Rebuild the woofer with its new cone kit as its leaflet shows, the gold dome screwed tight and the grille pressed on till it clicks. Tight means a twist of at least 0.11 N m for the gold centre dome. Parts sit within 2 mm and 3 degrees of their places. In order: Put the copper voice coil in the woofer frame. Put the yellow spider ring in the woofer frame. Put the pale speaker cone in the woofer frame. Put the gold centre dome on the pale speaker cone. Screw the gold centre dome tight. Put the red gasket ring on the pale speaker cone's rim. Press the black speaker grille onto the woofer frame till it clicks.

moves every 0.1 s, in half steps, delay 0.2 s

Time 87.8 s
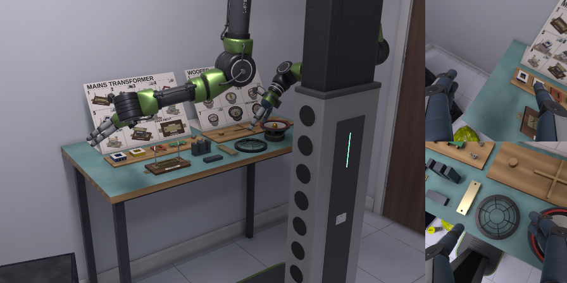C520 R546635671460590519545501589112t500435645i512563647m488564646e634557620 L414614591438561548554490583126t500575645i512426647m488426647e518561579

R478552512481500461500
R479556511481500458500
R486552506483500463500
R492546503486500468500
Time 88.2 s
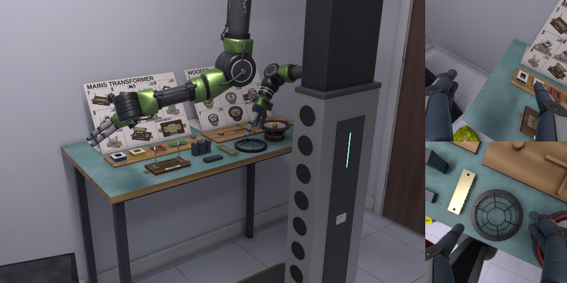C520 R543643673478597510546501589112t500435645i512563647m488564646e625560630 L414614591438561548554490583126t500575645i512426647m488426647e518561579

R499542501490500478500
R500538500
R503526500
hold
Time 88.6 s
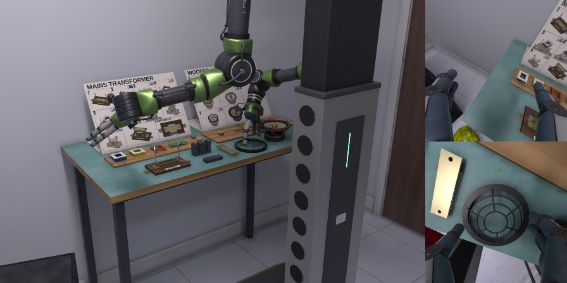C520 R541653674499600501546500589112t500435645i512563647m488564646e612561641 L414615591438561548554490583126t500575645i512426647m488426647e518561579

hold
hold
Rt500505500i500496500m500495500
Rt500513500i500488500m500487500
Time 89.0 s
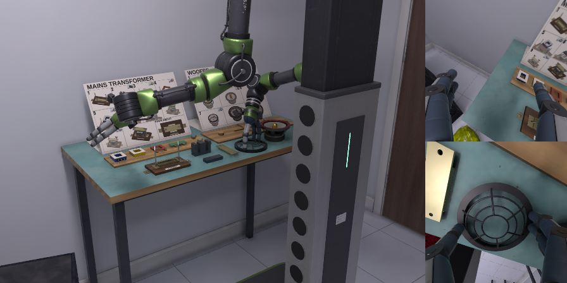C520 R541656674501600500546499589112t500435645i512563647m488564646e610561643 L414615591438561548554490583126t500575645i512426647m488426647e518561579

Rt500513500i500488500m500487500
Rt500501500i500488500m500494500
Rt500503501i500499501m500497501
Rt500510501i500496501m500493501
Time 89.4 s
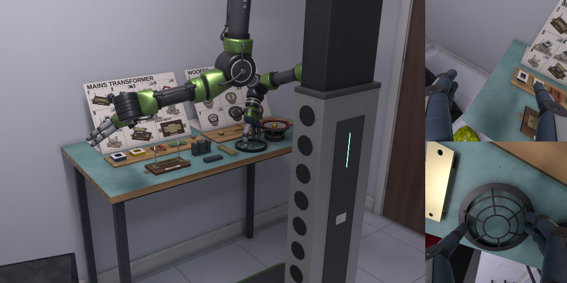C520 R541656674501600501546499589096t500442645i512555646m488555646e610561643 L414615591438561548554490583126t500575645i512426647m488426647e518561579

Rt500517501i500494501m500490501
Rt500517501i500491501m500488501
Ri500489501m500486501
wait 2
R500480497
R498456496
R498422496
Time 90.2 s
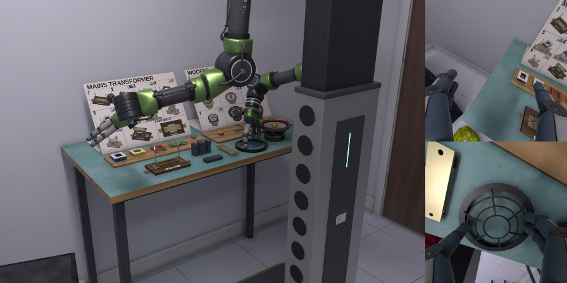C520 R541656674501600501546499589094t500444645i512555647m488555647e610561643 L414615591438561548554490583126t500575645i512426647m488426647e518561579

R504400501
R522396515
R541408532
R568444553
